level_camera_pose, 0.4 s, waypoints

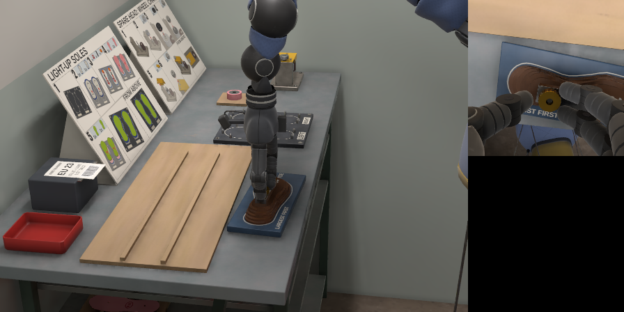R 40 710 1446, 0 100 0, 14 0 99, 29, tips 0 -27 177, 15 25 178, -15 24 178. Camera 789, -1 41 91, 100 3 0
R510678612500600500514500599029t500500500i500500500m500500500

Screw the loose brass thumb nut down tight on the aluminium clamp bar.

R511678612500600500438500578029i500501500
